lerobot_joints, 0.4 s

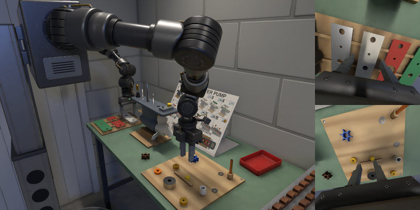R joints 82 58 -124 108 -53 -16 -47, 392 -413 94, 0 0 -100, 6 -100 0, 34. L joints 77 28 -123 96 -52 -15 68, 453 238 46, 0 1 -100, -100 -4 0, 74. Torso joints 852. Base. Camera -77 -959 560, 50 80 -34, 84 -54 -3
{"right_j1.pos": 82.2, "right_j2.pos": 57.8, "right_j3.pos": -123.5, "right_j4.pos": 108.5, "right_j5.pos": -52.7, "right_j6.pos": -15.7, "right_j7.pos": -46.6, "right_grip.pos": 31, "left_j1.pos": 77.0, "left_j2.pos": 28.0, "left_j3.pos": -122.8, "left_j4.pos": 95.9, "left_j5.pos": -52.5, "left_j6.pos": -15.2, "left_j7.pos": 68.4, "left_grip.pos": 67, "t1.pos": 852.5, "forward.pos": 0.0, "left.pos": 0.0, "turn_left.pos": 0.0}

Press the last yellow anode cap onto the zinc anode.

{"right_j1.pos": 72.5, "right_j2.pos": 57.6, "right_j3.pos": -121.1, "right_j4.pos": 100.0, "right_j5.pos": -45.9, "right_j6.pos": -16.3, "right_j7.pos": -53.1, "right_grip.pos": 31, "left_j1.pos": 76.7, "left_j2.pos": 27.9, "left_j3.pos": -122.8, "left_j4.pos": 95.6, "left_j5.pos": -52.2, "left_j6.pos": -15.3, "left_j7.pos": 68.2, "left_grip.pos": 67, "t1.pos": 855.0, "forward.pos": 0.0, "left.pos": 0.0, "turn_left.pos": 0.0}
